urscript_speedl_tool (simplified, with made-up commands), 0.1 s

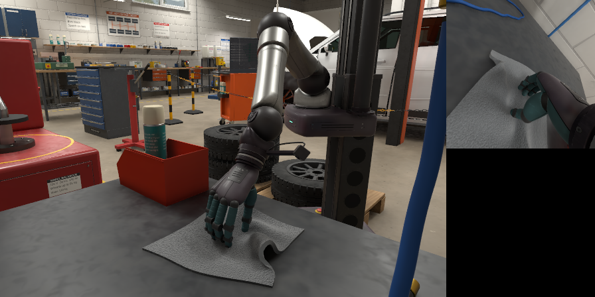R 26 330 570, -4 100 2, -60 0 -80, 47, tips 16 17 126, 21 83 127, 3 74 127, -14 82 124, -31 83 111. Camera 346, 0 26 97, 100 0 0

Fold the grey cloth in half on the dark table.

speedl(in_tool([0.000, 0.000, 0.000, 0.00, 0.00, 0.00]), a=5)
rq_move(0)
set_thumb([0.008, -0.051, -0.015])
set_index([0.001, 0.039, -0.006])
set_middle([0.003, 0.090, -0.022])
set_ring([-0.003, 0.047, -0.013])
set_little([0.002, 0.042, -0.016])
